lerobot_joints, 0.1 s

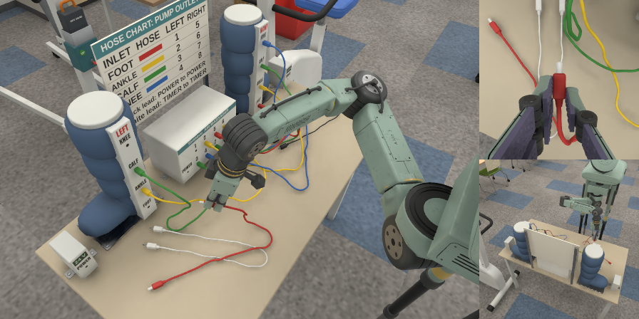R joints 49 103 -72 122 99 -87 50, 655 129 214, 25 13 -96, 45 -90 -1, 13. Torso joints 619. Base. Camera 340 479 913, 37 -54 -76, -81 -58 2
{"j1.pos": 49.1, "j2.pos": 103.1, "j3.pos": -72.1, "j4.pos": 122.2, "j5.pos": 98.6, "j6.pos": -86.8, "j7.pos": 49.7, "grip.pos": 11, "t1.pos": 618.9, "forward.pos": 0.0, "left.pos": 0.0, "turn_left.pos": 0.0}

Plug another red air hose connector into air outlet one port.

{"j1.pos": 58.5, "j2.pos": 103.0, "j3.pos": -70.4, "j4.pos": 124.6, "j5.pos": 99.1, "j6.pos": -88.1, "j7.pos": 53.3, "grip.pos": 5, "t1.pos": 618.0, "forward.pos": 0.0, "left.pos": 0.0, "turn_left.pos": 0.0}
